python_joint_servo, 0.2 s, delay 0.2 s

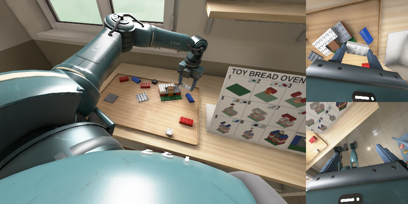R joints -21 137 35 106 -47 83 -143, 396 -264 329, 0 0 -100, 0 -100 0, 110. L joints 99 32 -112 71 -76 76 37, 567 217 105, 0 -1 -100, 2 -100 1, 62. Torso joints 369. Base. Head 40 48. Camera 90 51 495, 52 43 -74, 64 -77 0
right.servo_j([-0.359, 2.392, 0.615, 1.854, -0.816, 1.456, -2.498])
right.gripper.move(0.110)
left.servo_j([1.731, 0.555, -1.960, 1.247, -1.332, 1.329, 0.651])
left.gripper.move(0.062)
torso.move(0.369)
base.move(0.000, 0.000, 0.000)
head.move(0.697, 0.833)

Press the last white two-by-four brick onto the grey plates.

right.servo_j([-0.358, 2.392, 0.615, 1.853, -0.815, 1.458, -2.499])
left.servo_j([1.701, 0.581, -1.934, 1.088, -1.325, 1.363, -0.190])
left.gripper.move(0.054)
